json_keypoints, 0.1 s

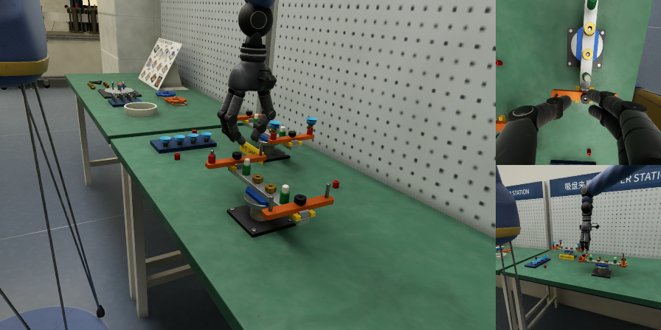R 580 -294 174, -1 0 -100, -100 -3 1, 28, tips 0 -24 176, 15 23 178, -15 30 178. Base. Camera 152 -1046 446, 46 80 -38, 88 -48 6
{"arm": {"points": [580.4, -294.8, 293.9, 603.5, -293.8, 173.7, 555.9, -295.1, 174.0], "thumb": [0.0, -23.7, 176.1], "index": [15.2, 23.3, 177.9], "middle": [-15.2, 29.6, 178.4]}, "base": [0.0, 0.0, 0.000]}

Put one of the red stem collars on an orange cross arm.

{"arm": {"points": [644.3, -305.0, 293.6, 667.0, -304.9, 173.7, 622.2, -306.3, 173.5], "thumb": [0.0, -23.6, 176.1], "index": [15.2, 23.1, 177.8], "middle": [-15.2, 22.7, 177.3]}, "base": [0.1, -0.1, 0.000]}
